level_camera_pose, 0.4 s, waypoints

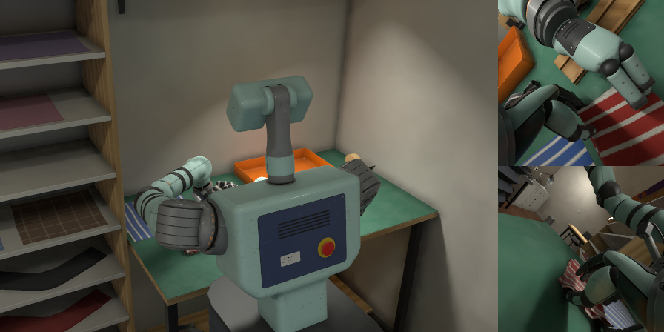R -79 987 1502, -39 90 -21, -79 -44 -43, 30, tips 13 18 104, 18 61 105, 4 60 106. L -116 988 1575, -32 93 -21, -77 -38 -51, 30, tips 13 -18 104, 18 -61 106, 3 -60 105. Base. Camera 1013, 1 44 90, 100 -2 0
R480747625461590479421456457030t500500500i500500500m500500500 L471747644468593479423462449030t500500500i500500500m500500500 B500500500

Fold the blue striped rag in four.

R481746626461590479421456457030m500499500
